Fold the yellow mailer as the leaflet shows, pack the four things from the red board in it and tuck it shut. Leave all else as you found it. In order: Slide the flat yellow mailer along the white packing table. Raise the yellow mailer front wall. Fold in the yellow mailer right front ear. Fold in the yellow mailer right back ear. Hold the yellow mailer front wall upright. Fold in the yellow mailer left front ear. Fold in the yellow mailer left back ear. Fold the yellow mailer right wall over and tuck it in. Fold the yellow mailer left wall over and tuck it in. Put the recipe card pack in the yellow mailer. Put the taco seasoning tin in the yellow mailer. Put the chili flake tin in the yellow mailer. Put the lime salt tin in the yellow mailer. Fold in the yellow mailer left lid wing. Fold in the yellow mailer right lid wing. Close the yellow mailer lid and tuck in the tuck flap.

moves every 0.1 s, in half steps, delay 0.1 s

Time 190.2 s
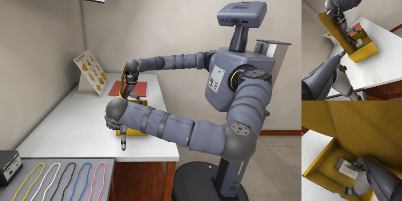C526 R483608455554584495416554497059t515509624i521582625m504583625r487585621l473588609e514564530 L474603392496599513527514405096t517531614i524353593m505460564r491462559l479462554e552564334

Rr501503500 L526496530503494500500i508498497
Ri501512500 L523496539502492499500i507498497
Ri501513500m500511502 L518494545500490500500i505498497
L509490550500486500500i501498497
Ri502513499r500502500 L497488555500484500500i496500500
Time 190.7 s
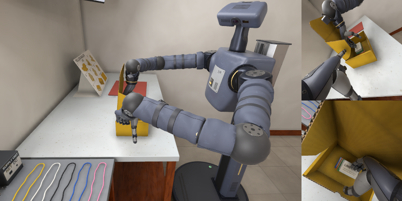C526 R483607455554584495416554497060t515509624i521583626m504584625r488587622l473588609e514563530 L482602401495599513535514407096t517531614i532352590m505460564r491462559l479462554e557562331

Ri502513499 L484488558500480500500i493500500
Rm500510501r499500500 L469490556500476500500i493501501
Ri502514499 L456496546500478500500i493504505
L448500535500482500500i496507508e460494530
Ri502514498r499499500 L462504517i500507508e476494518
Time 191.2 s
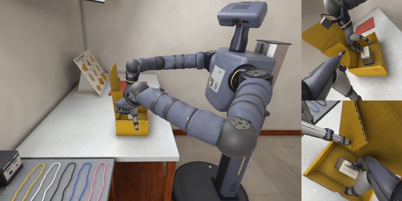C526 R484607455554584495416554496061t515509624i521584626m504585625r488587622l473588609e514563530 L477599416493599512552514416096t517531614i523354594m505460564r491462559l479462554e550561335

Rr500499500 L490504501i505507507
Ri502515498m499511501r500499500 L532504482500506500500i507503503
L569502467500514500500i507498498
L580498452499512498500i505494494
Rm499511502 L574494441499506498500i500493492
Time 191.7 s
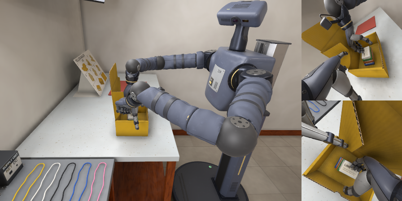C526 R484607455554584495416554496061t515509624i521585625m504585625r487586622l473588609e514563530 L481599414492599512551515415096t517531614i530361602m505460564r491462559l479462554e553560333

Rm499511502 L563492432497500497500i497496495
L556492425495494494500i496497496
Ri501513500 L551492419492490494500i497497496
L545492424492488494500
L526496454i500497496
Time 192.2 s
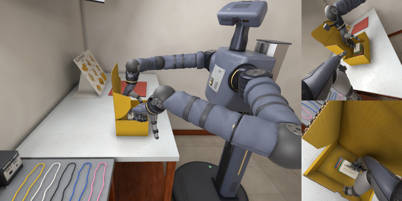C526 R484607455554584495416554496062t515509624i521586625m504585625r487586622l473588609e514563530 L499596395494599508553510416096t517531614i528356596m505460564r491462559l479462554e576555322

L504500486i500497496
Li500498497
hold
hold
hold
